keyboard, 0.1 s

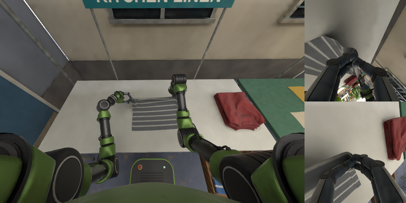R 230 666 514, 54 83 12, 83 -52 -19, 0, tips 0 -9 144, 12 2 145, -12 1 145. L -175 668 493, 56 72 41, 14 -57 81, 0, tips 0 3 144, 12 -2 147, -12 -3 148. Base. Head 0 55. Camera 1593, 0 82 57, 100 0 0

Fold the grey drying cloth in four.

-
